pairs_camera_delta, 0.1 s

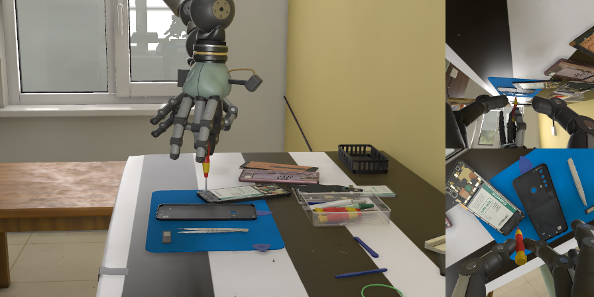R -28 -3 1139, -5 99 15, -37 12 -92, 5, tips 0 -13 144, 23 78 145, 0 11 146, -23 78 145. L -36 -37 1350, 4 84 -54, 100 -1 5, 29, tips 0 25 129, 23 -102 129, 0 -22 131, -23 -103 129. Base. Camera 1051, 0 -97 -22

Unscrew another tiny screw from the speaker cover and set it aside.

R: position x=+0 y=+3 z=+1 rotation rx=-0.3 ry=-28.6 rz=-6.4 grip=-5 thumb thumb_x=+0 thumb_y=+19 thumb_z=-9 index index_x=+0 index_y=+0 index_z=-1 middle middle_x=+0 middle_y=-29 middle_z=-16 ring ring_x=+0 ring_y=+0 ring_z=+0 | L: position x=+0 y=+1 z=+0 rotation rx=+0.1 ry=+0.0 rz=+0.0 grip=+1 thumb thumb_x=+0 thumb_y=+1 thumb_z=+0 index index_x=+0 index_y=+0 index_z=+0 middle middle_x=+0 middle_y=+0 middle_z=+0 ring ring_x=+0 ring_y=+1 ring_z=+1 | base forward=+0 left=+0 turn_left=+0.0
